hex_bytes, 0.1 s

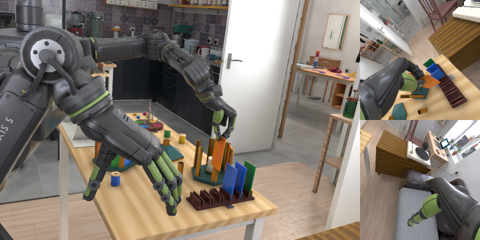R -46 254 442, 0 100 0, 100 0 4, 96, tips 15 -12 123, 21 106 124, 4 106 125, -13 107 122, -28 104 102. L 165 345 1014, 0 100 1, -92 0 -39, 0, tips 15 -40 124, 23 -54 125, 6 -54 125, -10 -40 61, -21 -39 54. Base. Camera 1356, 3 29 96, 99 -10 0

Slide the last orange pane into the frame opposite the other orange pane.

8087FE7FC8008008000008008008008008008008008008008008008008008008006EE80574A8207FC8ABFFF800800800800800800800800800800800800800800800800800800
